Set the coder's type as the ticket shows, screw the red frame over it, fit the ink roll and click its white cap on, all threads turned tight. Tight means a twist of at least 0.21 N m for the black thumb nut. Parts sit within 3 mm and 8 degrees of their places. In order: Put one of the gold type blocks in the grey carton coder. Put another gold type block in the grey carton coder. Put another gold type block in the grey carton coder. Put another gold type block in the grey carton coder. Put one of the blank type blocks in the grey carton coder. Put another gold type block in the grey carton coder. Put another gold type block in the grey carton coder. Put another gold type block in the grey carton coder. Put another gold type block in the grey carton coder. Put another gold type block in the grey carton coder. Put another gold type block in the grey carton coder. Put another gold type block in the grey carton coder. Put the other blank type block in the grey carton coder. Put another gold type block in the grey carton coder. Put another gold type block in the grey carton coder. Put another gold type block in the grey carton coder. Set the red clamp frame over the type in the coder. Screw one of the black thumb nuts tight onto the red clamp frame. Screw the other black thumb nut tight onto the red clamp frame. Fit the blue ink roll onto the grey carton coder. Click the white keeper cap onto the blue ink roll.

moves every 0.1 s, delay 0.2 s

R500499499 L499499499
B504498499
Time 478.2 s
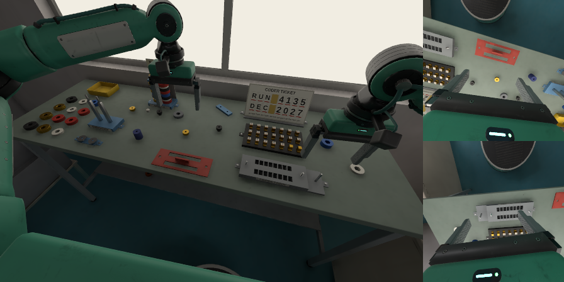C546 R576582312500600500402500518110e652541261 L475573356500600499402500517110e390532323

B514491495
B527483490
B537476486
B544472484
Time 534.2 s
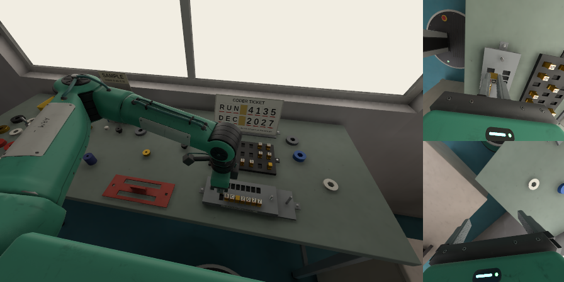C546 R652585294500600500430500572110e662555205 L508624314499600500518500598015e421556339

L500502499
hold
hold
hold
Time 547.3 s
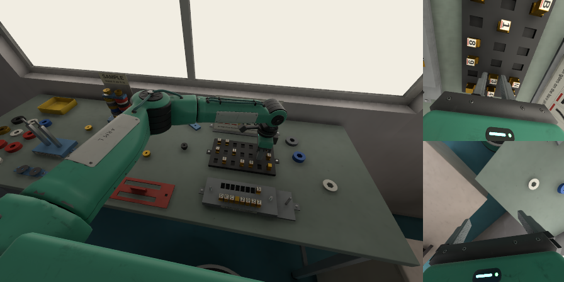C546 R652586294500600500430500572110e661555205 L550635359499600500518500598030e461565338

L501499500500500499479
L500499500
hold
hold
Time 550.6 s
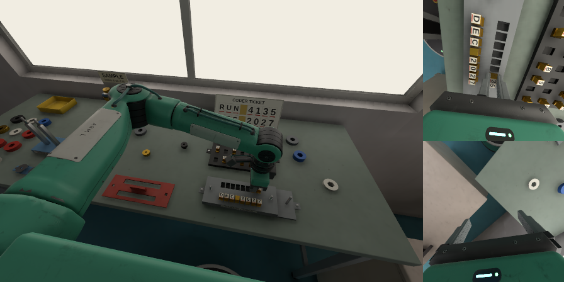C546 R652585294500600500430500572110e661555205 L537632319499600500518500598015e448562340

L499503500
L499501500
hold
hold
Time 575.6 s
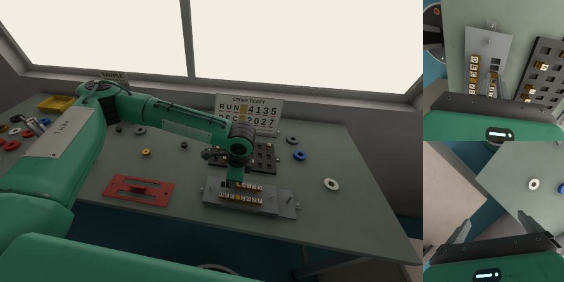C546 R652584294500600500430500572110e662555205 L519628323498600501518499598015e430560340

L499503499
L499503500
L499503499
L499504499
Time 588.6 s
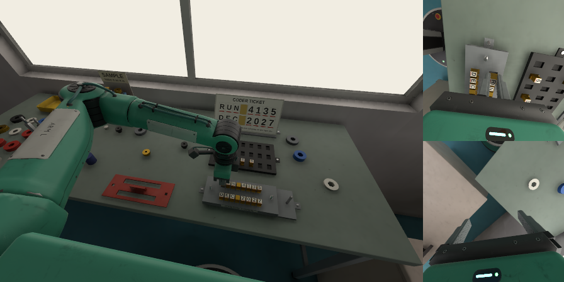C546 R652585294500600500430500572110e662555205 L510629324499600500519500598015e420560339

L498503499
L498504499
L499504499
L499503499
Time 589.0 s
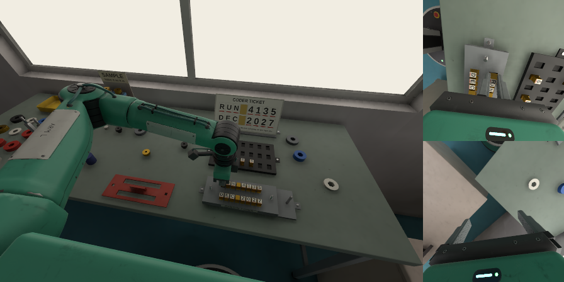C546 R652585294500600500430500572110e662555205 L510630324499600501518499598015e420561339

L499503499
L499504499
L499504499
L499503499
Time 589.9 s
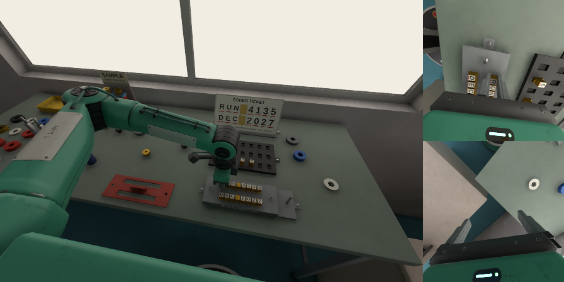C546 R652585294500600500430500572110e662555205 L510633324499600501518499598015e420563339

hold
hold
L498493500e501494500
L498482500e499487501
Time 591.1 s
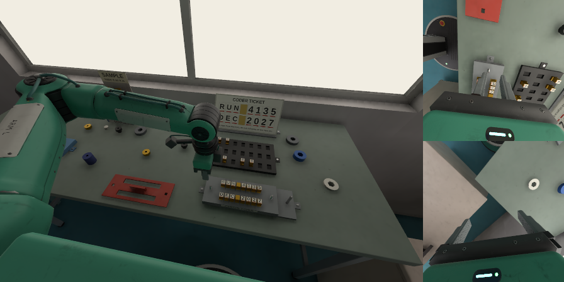C546 R652585294500600500430500572110e662555205 L494616324500600501518499598030e402553334

L449499498
L448499498
L448500497
L449500497
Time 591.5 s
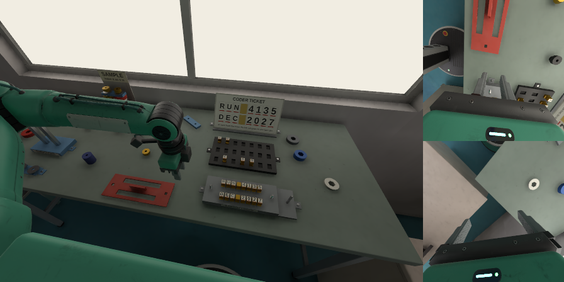C546 R652584294500600500430500572110e662555205 L472615323500600501518499598030e379552321

L450500498e462501454
L452501498e466500453
L459505498
L470510499
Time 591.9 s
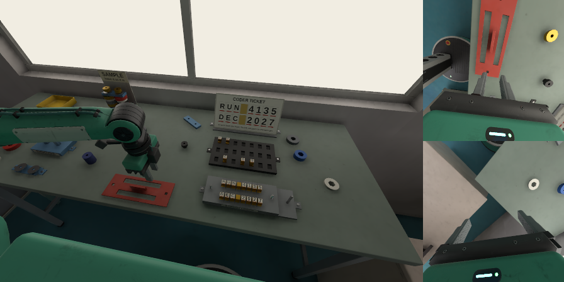C546 R653584294500600500430500572110e662555205 L450615322500600500518500598030e360554301

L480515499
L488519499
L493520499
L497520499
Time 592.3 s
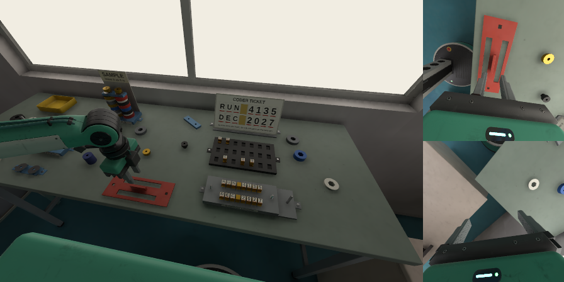C546 R653584294500600500430500572110e662555206 L436620322500600500518500598030e351556286

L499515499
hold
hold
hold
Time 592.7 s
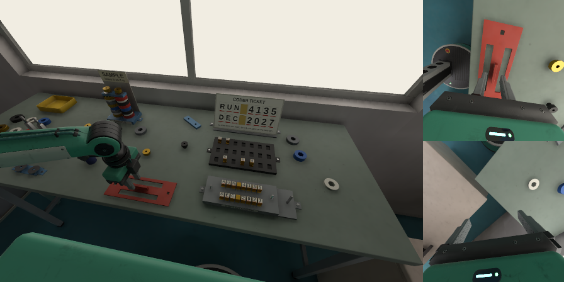C546 R653584294500600500430500572110e662555206 L434628322500600500518500598030e350558285

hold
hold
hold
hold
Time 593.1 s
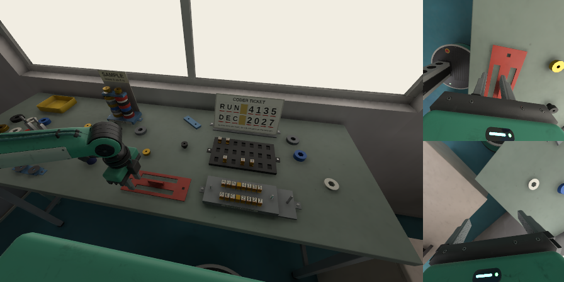C546 R653584294500600500430500572110e662555206 L434629322500600500518500598030e350558285

L500491500
L503484501
L511487503
L521494506
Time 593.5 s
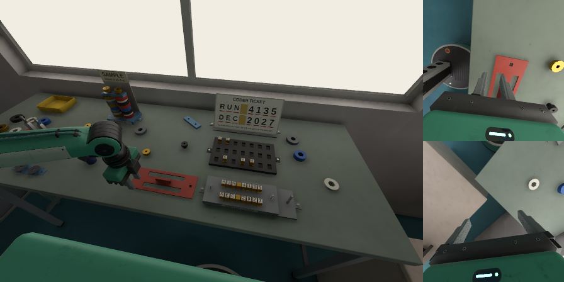C546 R653584294500600500430500572110e662555206 L434627322500600500518500598030e350558285

L533498511500501500500e524497541
L539500513e531497546
L535502511e528499538
L525504507
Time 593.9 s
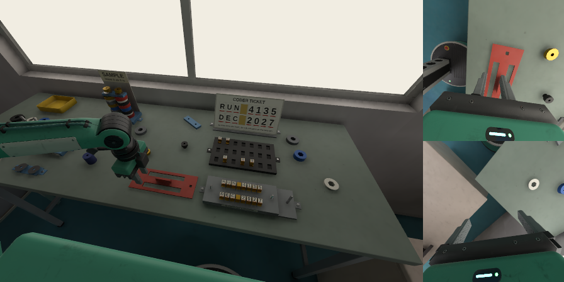C546 R653584295500600500430500572110e662555206 L443624325500600500518500598030e356557296

L513509503
L504513500
L500510500
hold
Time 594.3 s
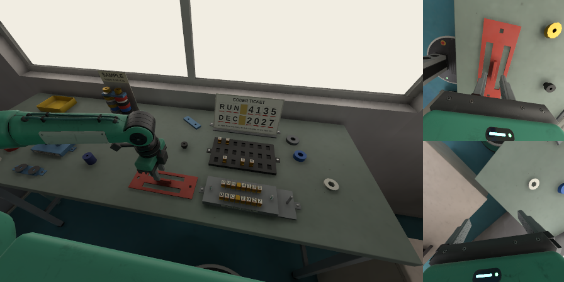C546 R653585294500600500430500572110e662555205 L455626329499600500518500598030e366557308

hold
hold
L499506499500500500496
L499512499499501500492
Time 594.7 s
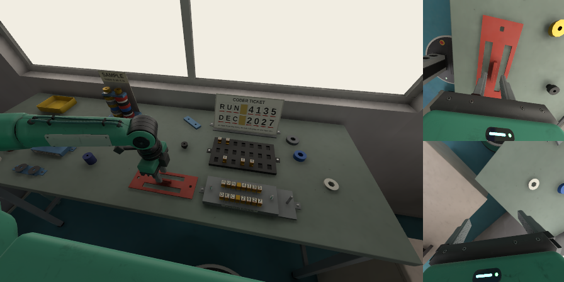C546 R653585294500600500430500572110e662555205 L455629329500600500518500598030e366559309

L499514499
L500512499
L500507499
hold
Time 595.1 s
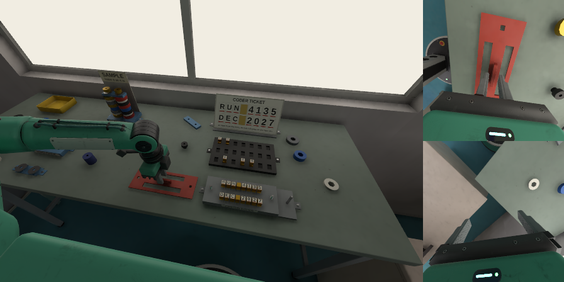C546 R653585294500600500430500572110e662555205 L455634329499600499519501598022e367561309

L499500499
L499500499500500500478
hold
hold
hold
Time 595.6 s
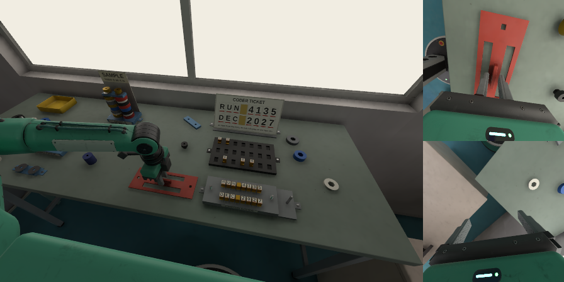C546 R653585294500600500430500572110e662555205 L455636329499600499519501598021e367562309

L499497499
L500486499
L502473499
L508461498e504482506
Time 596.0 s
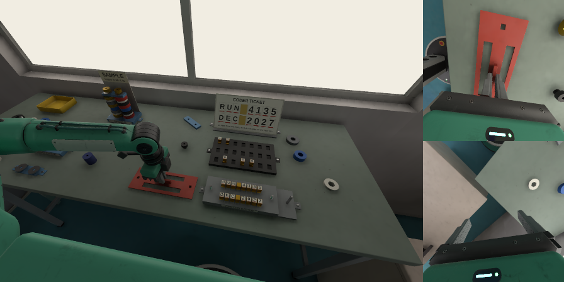C546 R653585294500600500430500572110e662555205 L455635329499600499519501598008e367561309

L516454496e512479512
L528459493e524482522
L538470491e533486529
L546483490e543490534
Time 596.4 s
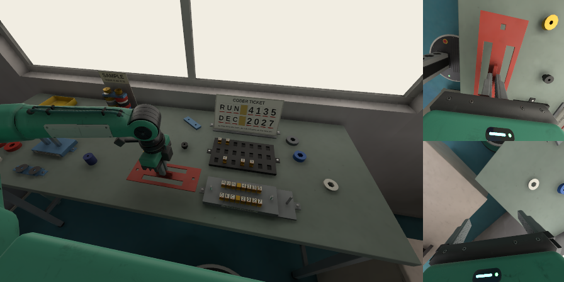C546 R653585294500600500430500572110e662556205 L461618328499600499519501598008e369556312

L550491490500499500500e549494535
L552496489e553496533
L551499488e556499529
L551499489e555500525
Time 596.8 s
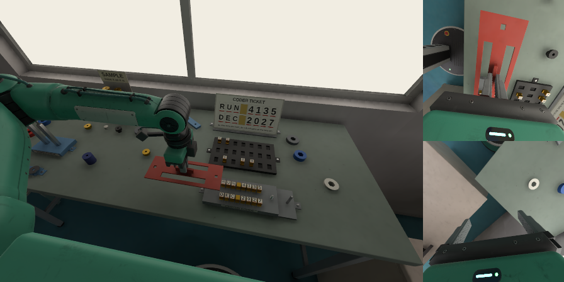C546 R653584294500600500430500572110e662555205 L482611324499600500518501598008e387550325

Re500499502 L551500489e557499521
L551500488
L549499489501500500500
L542501491
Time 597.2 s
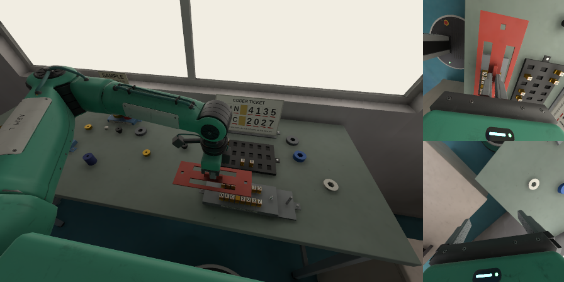C546 R652585294500600500430500572110e662555205 L505612319499600500518501598008e412549337

L532506493
L521513495
L513518496
L506520498
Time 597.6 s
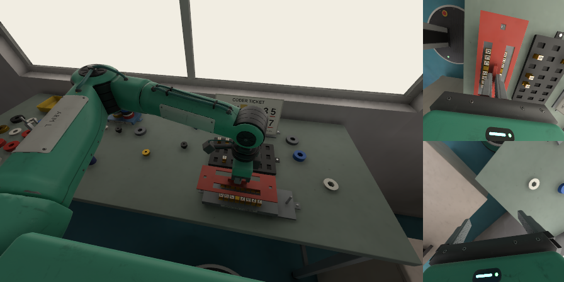C546 R652585294500600500430500572110e661555205 L521613316498600501518500598008e433550340

L501518499e505510500
L499510499e502504500
hold
hold
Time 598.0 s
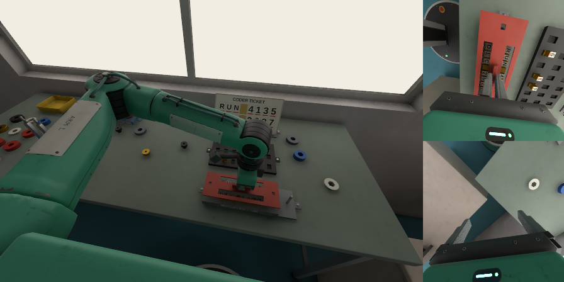C546 R652584294500600500430500572110e662555205 L525622315498600501518500598008e438555341

hold
hold
L499500500
L500502500
L500502499501500499500
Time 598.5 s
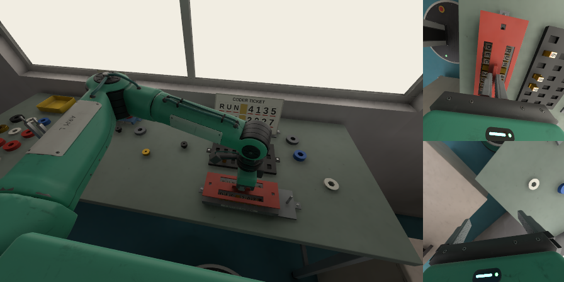C546 R652584294500600500430500572110e662555205 L525622315498600501518500598008e438555341

L500502499
L499503499
L499503499
L499503499
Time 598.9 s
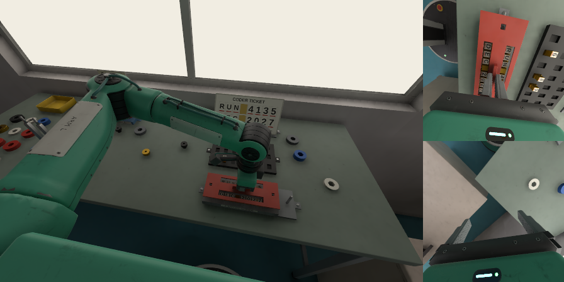C546 R652584294500600500430500572110e661555205 L525624315499600502518499598008e438556341

L499504499
L499504499
L499504499
L498504499
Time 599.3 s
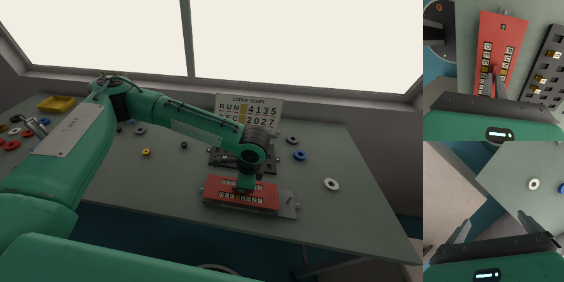C546 R652584294500600500430500572110e661555205 L526626315499600501518499598008e438557341

L498504499
L499503499
L499503499
hold
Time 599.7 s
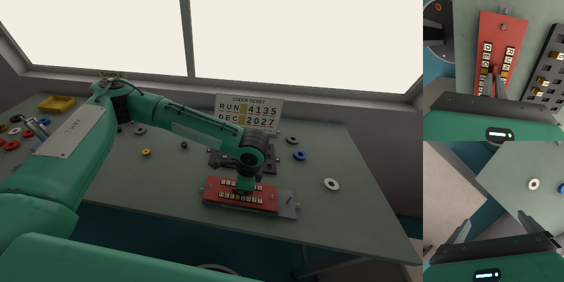C546 R652584294500600500430500572110e661555205 L525629315499600501518499598008e438559341

L499500499
hold
hold
L499499499
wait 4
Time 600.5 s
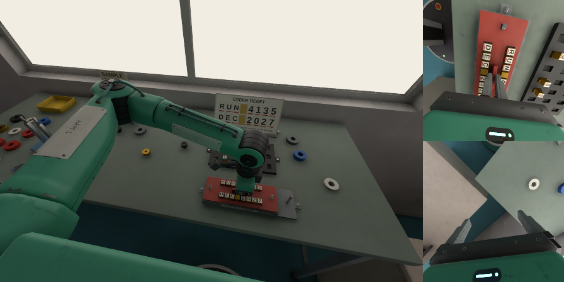C546 R652584294500600500430500572110e662555205 L525630315499600501518499598008e438560341

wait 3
L499499499500500500510
L499499499500500500507
hold
hold
L499497500
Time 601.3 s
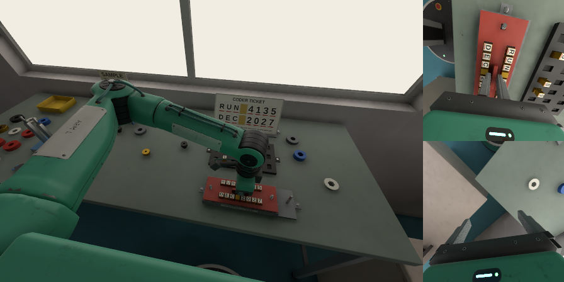C546 R652584294500600500430500572110e662555205 L525629315499600501518499598015e438560341

L498487500
L496477501
L490469505
L483466510500498500503
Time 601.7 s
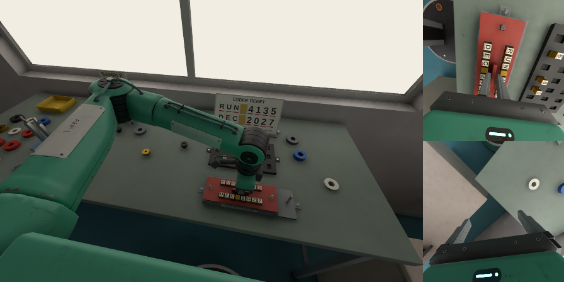C546 R652584294500600500430500572110e661555205 L525626315499600501518499598015e438558341

L473473515500492500500
L464484520500486500506
L458493524500484500500e455495492
L456498525500485500503e455495489
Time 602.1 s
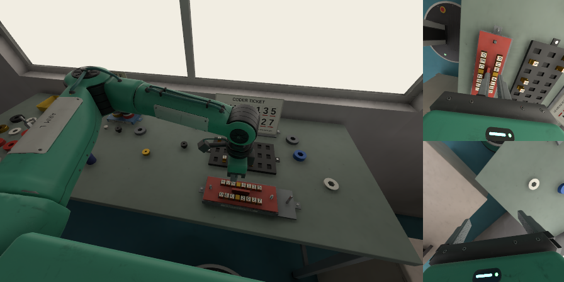C546 R652584294500600500430500572110e661555206 L516614321499600501510499599021e429551340

L456500525500486500500
L457501526500486500500
L457500526501486500500
L456500525501486501505
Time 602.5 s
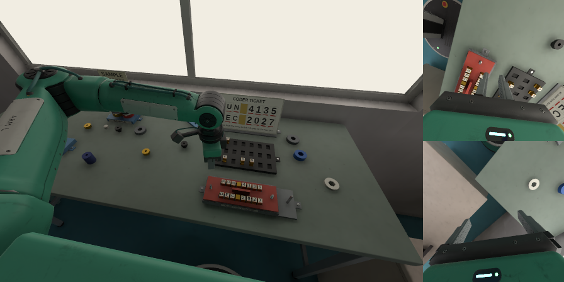C546 R652584294500600500430500572110e662555205 L498612332500600501487499599024e408549335

L456500525500486501500
L456500526500486500503e465501480
L456500526500486500500e469498480
L456500526500486500503
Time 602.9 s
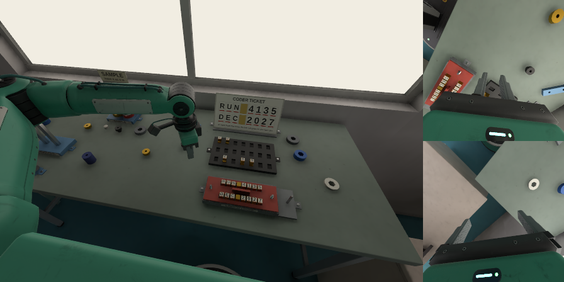C546 R652584294500600500430500572110e662555205 L479613344499600501466499594032e390551328

L456500526501486500500
L456500526501486500503
L456501525500486500500
L456501526500486500503e484501485
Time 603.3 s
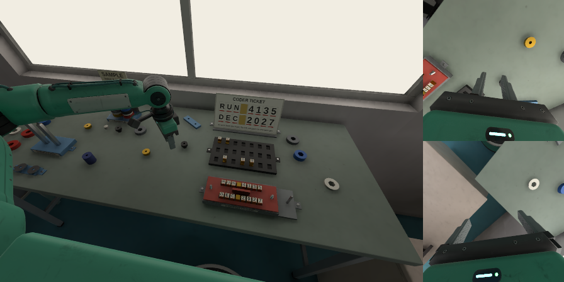C546 R653584294500600500430500572110e662555205 L460613356499600501447499585038e377552318

L457500526500486500500e487499487
L457500525501487500500e489499488
L456500525501487501500
L456499526500486501505
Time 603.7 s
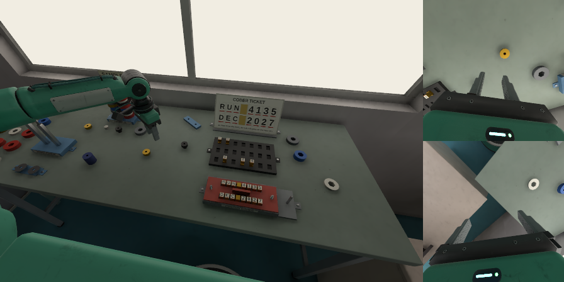C546 R653584294500600500430500572110e662555205 L441614367500600500430500571041e368552311

L456500526500486500500
L457501526501486500503
L457500526501486500500
L457500526500486500503e500500500
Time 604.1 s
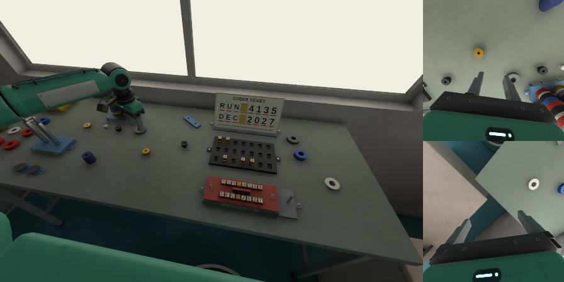C546 R653583294500600500430500572110e662555206 L421613379500600500416500555049e364552306

L457500525500486500500e502498502
L458501525501486500504e504500505
L461502523501484500500e506503508
L467502519500484500500e507502508
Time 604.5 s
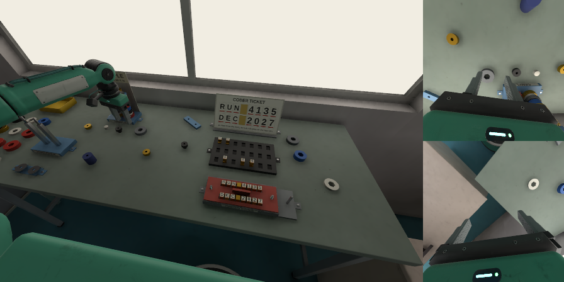C546 R653584294500600500430500572110e662555205 L402615391500600500407500536056e364554306

L475507514500490501500e507502507
L481512511
L487517507
L492520504
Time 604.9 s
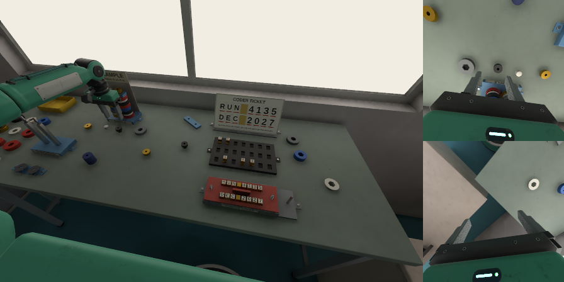C546 R653584294500600500430500572110e662555205 L389617398500600500402500518056e366554308

L496520502
L499517500
L500509499
hold
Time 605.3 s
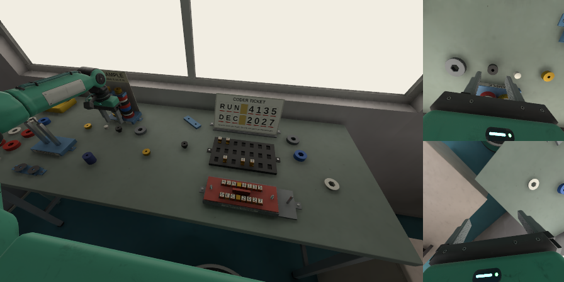C546 R653584294500600500430500572110e662555205 L386626401499600500402500518056e368558310

L500499499
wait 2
L500500499500500500494
L500508498500500499500
L500516497500500499496
